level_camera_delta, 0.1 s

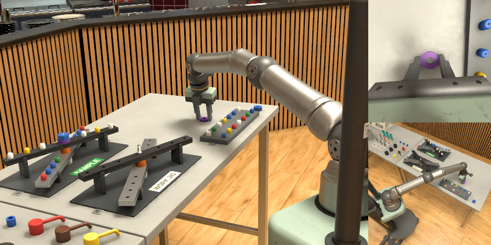R 51 606 1800, 11 97 22, 89 0 -45, 36. Base. Camera 1422, -1 33 94, 100 4 0

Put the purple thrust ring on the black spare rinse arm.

R500496500500500500490 B500500500
